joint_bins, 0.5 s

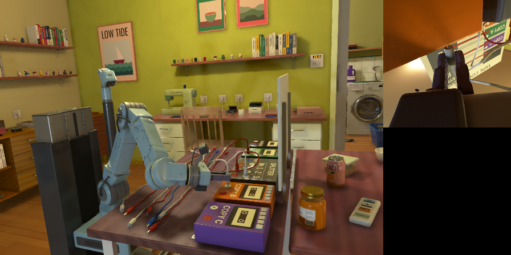R joints 19 26 -21 98 76 85 35, 636 -186 79, 85 50 -18, -50 86 0, 11. Torso joints 174. Base. Camera 853 -972 392, -37 91 -19, 93 36 -7

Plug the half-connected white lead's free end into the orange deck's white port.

128 134 129 133 129 126 121 0 128 128 128 128
